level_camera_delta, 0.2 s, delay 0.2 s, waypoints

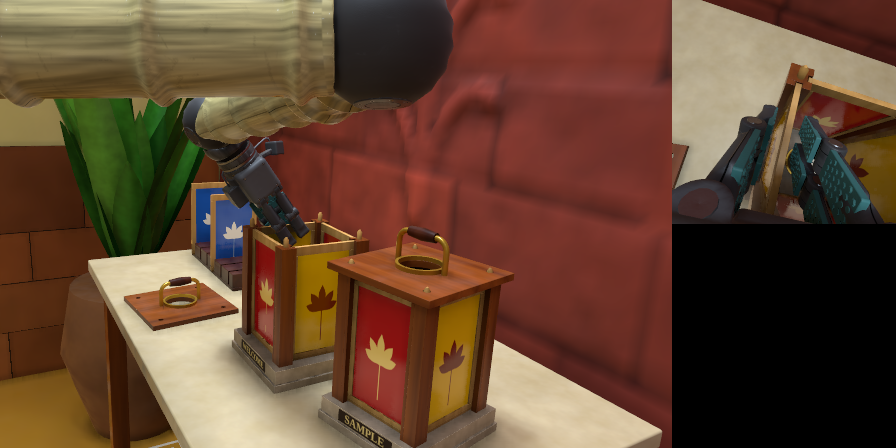R -71 260 987, 51 80 30, 51 0 -86, 26. Base. Camera 1233, 1 24 97, 100 -5 0

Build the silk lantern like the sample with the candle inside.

R469443487501500501524 B500500500
